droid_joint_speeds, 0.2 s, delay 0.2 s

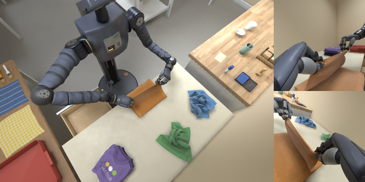R joints 110 55 -147 128 148 24 -45, 459 -119 930, 18 41 -89, 76 51 39, 0, tips 15 40 126, 22 54 127, 3 49 125, -13 47 122, -28 49 109. L joints 1 23 2 101 108 -64 -42, 460 136 927, 0 -87 -50, -65 38 -66, 0, tips 15 -43 124, 23 -52 126, 1 -50 126, -13 -47 121, -27 -49 109. Torso joints 702. Base. Camera 702 -290 1839, -29 26 -92, 63 77 2

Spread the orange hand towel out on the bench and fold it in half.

[-0.65, 0.18, 0.27, 0.20, -0.12, 0.56, -0.51, 1.00, 0.000, 0.000, 0.000, 0.000, 0.000, 0.000, 0.000, 0.000, 0.000, 0.000, 0.000, 0.000, 0.000, 0.000, 0.000, -0.03, 0.00, -0.03, -0.13, 0.11, -0.37, -0.63, 1.00, 0.000, 0.000, 0.000, 0.000, 0.000, 0.000, 0.000, 0.000, 0.000, 0.000, 0.000, 0.000, 0.000, 0.000, 0.000, 0.004, 0.000, 0.000, 0.00]
